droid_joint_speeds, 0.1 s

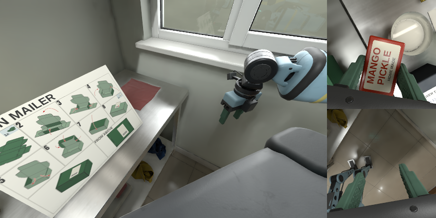R joints 120 84 -98 128 94 -92 44, 346 -386 1024, 0 1 -100, 0 -100 -1, 60. L joints 118 114 -92 133 87 -80 16, 297 495 1035, 31 -2 -95, -5 -100 0, 55. Torso joints 470. Base. Head -22 45. Camera 146 -30 1392, 65 -27 -71, -38 -93 0

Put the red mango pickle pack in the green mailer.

[-0.02, -0.01, -0.02, -0.01, -0.01, 0.02, 0.00, 0.45, -0.01, 0.60, 0.10, 0.14, -0.01, -0.23, 0.20, 0.58, 0.006, 0.000, 0.000, 0.00, 0.00, 0.00]
